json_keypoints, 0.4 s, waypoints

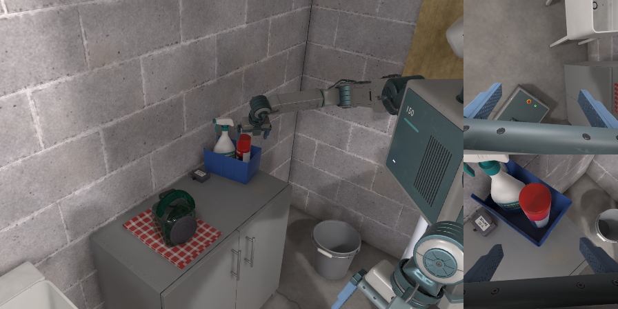R 439 -668 256, 5 -44 -90, -99 -11 0, 110. L 413 384 488, 31 -5 -95, 54 -81 22, 110. Camera 689 735 1074, -10 -84 -54, -99 10 3
{"right": {"points": [433.8, -614.4, 363.5, 504.1, -660.6, 256.0, 374.8, -674.5, 256.1]}, "left": {"points": [375.5, 389.7, 601.7, 448.2, 330.8, 502.4, 378.1, 436.4, 473.5]}}

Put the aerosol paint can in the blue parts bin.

{"right": {"points": [426.3, -578.8, 367.4, 496.5, -624.9, 259.8, 367.2, -638.2, 259.7]}, "left": {"points": [375.4, 389.8, 601.6, 448.3, 330.8, 502.5, 378.2, 436.4, 473.4]}}
